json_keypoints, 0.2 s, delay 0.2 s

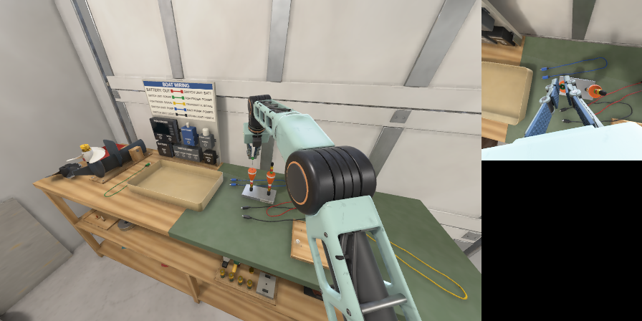R 552 535 242, 35 28 -90, 65 -76 2, 14. Camera -8 188 615, 68 51 -53, 60 -80 0
{"arm": {"points": [510.4, 501.4, 349.3, 541.1, 547.6, 241.5, 563.2, 521.9, 242.1]}}

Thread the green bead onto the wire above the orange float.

{"arm": {"points": [510.2, 501.5, 320.9, 542.4, 545.9, 213.1, 561.5, 523.6, 213.7]}}
